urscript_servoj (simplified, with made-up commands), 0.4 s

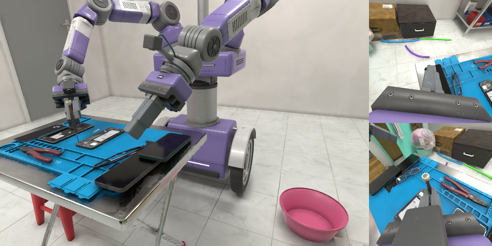R joints 23 72 11 71 -111 -28 44, 663 -120 78, 57 63 -52, 74 -67 0, 8. L joints 26 77 37 56 125 -15 -12, 753 169 122, 70 -31 -64, -40 -92 0, 0. Torso joints 12. Camera 1045 421 272, -84 -42 -35, -44 90 -4
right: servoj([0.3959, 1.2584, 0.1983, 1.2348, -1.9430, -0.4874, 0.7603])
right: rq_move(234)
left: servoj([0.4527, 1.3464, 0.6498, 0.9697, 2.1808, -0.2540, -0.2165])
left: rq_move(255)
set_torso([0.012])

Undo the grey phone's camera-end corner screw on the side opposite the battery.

right: servoj([0.2927, 1.4057, -0.0364, 0.8183, -2.2094, -0.9187, 1.0615])
right: rq_move(255)
left: servoj([0.4532, 1.3506, 0.6525, 0.9653, 2.1807, -0.2551, -0.2202])
